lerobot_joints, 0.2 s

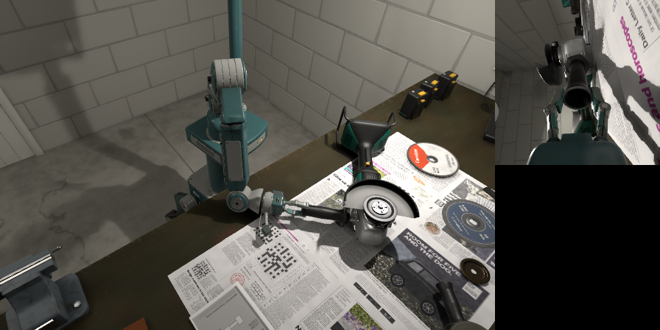R joints 37 41 113 109 80 120, 558 -173 50, 85 52 -1, -6 8 -99, 39. Base. Camera 803 -683 816, -47 50 -73, 72 69 1
{"j1.pos": 37.1, "j2.pos": 41.1, "j3.pos": 112.8, "j4.pos": 109.4, "j5.pos": 80.3, "j6.pos": 120.1, "grip.pos": 56, "forward.pos": 0.0, "left.pos": 0.0, "turn_left.pos": 0.0}

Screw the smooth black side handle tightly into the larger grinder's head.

{"j1.pos": 37.0, "j2.pos": 41.2, "j3.pos": 112.9, "j4.pos": 109.7, "j5.pos": 80.7, "j6.pos": 118.3, "grip.pos": 78, "forward.pos": 0.0, "left.pos": 0.1, "turn_left.pos": 0.0}
